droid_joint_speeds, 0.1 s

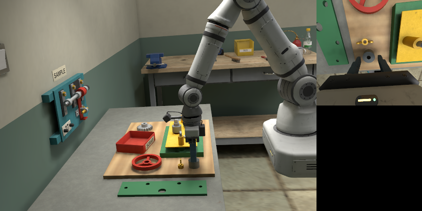R joints -19 27 128 0 26 18, 446 132 60, 0 0 -100, 3 -100 0, 51. Torso joints 509. Base. Camera 389 1242 589, 15 -95 -29, -99 -13 -8

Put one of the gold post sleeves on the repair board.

[0.28, -0.34, -0.12, 0.00, 0.46, -0.27, 0.67, -0.001, 0.000, 0.000, 0.00]
